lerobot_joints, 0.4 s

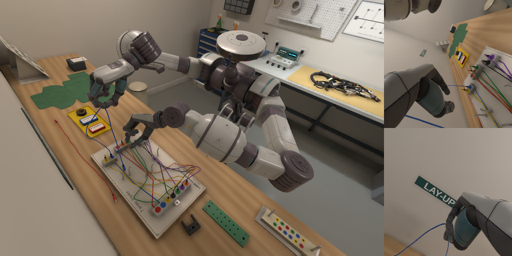R joints 136 38 -74 104 -130 85 -117, 835 -81 409, 42 -1 -91, 91 0 42, 0, tips 24 50 134, 28 65 135, 9 56 78. L joints 121 39 -76 109 76 -48 -25, 773 -53 225, 61 -12 -79, 1 99 -15, 10, tips 22 -37 153, 23 -79 154, 9 -55 93. Torso joints 352. Base. Camera 1007 428 777, -59 -45 -67, -67 73 11
{"right_j1.pos": 136.2, "right_j2.pos": 37.8, "right_j3.pos": -74.0, "right_j4.pos": 104.5, "right_j5.pos": -130.2, "right_j6.pos": 84.6, "right_j7.pos": -116.8, "right_grip.pos": 0, "right_thumb_x.pos": 24.1, "right_thumb_y.pos": 50.5, "right_thumb_z.pos": 133.8, "right_index_x.pos": 27.7, "right_index_y.pos": 65.2, "right_index_z.pos": 135.4, "right_middle_x.pos": 8.7, "right_middle_y.pos": 55.6, "right_middle_z.pos": 78.2, "left_j1.pos": 121.2, "left_j2.pos": 38.7, "left_j3.pos": -75.6, "left_j4.pos": 109.4, "left_j5.pos": 75.5, "left_j6.pos": -48.1, "left_j7.pos": -24.8, "left_grip.pos": 8, "left_thumb_x.pos": 21.6, "left_thumb_y.pos": -36.9, "left_thumb_z.pos": 153.2, "left_index_x.pos": 23.2, "left_index_y.pos": -79.5, "left_index_z.pos": 154.4, "left_middle_x.pos": 8.6, "left_middle_y.pos": -54.5, "left_middle_z.pos": 92.7, "t1.pos": 352.4, "forward.pos": 0.0, "left.pos": 0.0, "turn_left.pos": 0.0}

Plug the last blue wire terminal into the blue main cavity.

{"right_j1.pos": 136.2, "right_j2.pos": 37.8, "right_j3.pos": -74.0, "right_j4.pos": 104.5, "right_j5.pos": -130.2, "right_j6.pos": 84.6, "right_j7.pos": -116.8, "right_grip.pos": 0, "right_thumb_x.pos": 28.3, "right_thumb_y.pos": 72.5, "right_thumb_z.pos": 119.2, "right_index_x.pos": 32.2, "right_index_y.pos": 45.8, "right_index_z.pos": 121.8, "right_middle_x.pos": 8.7, "right_middle_y.pos": 55.6, "right_middle_z.pos": 78.1, "left_j1.pos": 122.1, "left_j2.pos": 39.3, "left_j3.pos": -75.3, "left_j4.pos": 108.9, "left_j5.pos": 77.7, "left_j6.pos": -49.8, "left_j7.pos": -26.9, "left_grip.pos": 8, "left_thumb_x.pos": 21.5, "left_thumb_y.pos": -36.4, "left_thumb_z.pos": 153.1, "left_index_x.pos": 23.4, "left_index_y.pos": -79.7, "left_index_z.pos": 154.1, "left_middle_x.pos": 8.5, "left_middle_y.pos": -54.3, "left_middle_z.pos": 92.1, "t1.pos": 352.3, "forward.pos": -0.1, "left.pos": -0.1, "turn_left.pos": 0.0}
